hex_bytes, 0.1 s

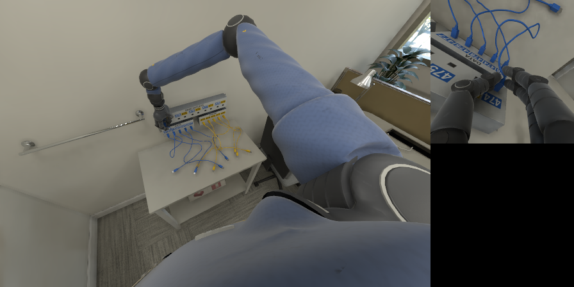R -333 682 704, -9 98 18, -55 10 -83, 2, tips 0 -13 176, 15 8 179, -15 15 179. Base. Head -27 51. Camera 925, 0 78 63, 100 0 0

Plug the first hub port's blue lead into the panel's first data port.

7E97FB80E800800800FFF80089479780078C7B68007867B8800800800800800
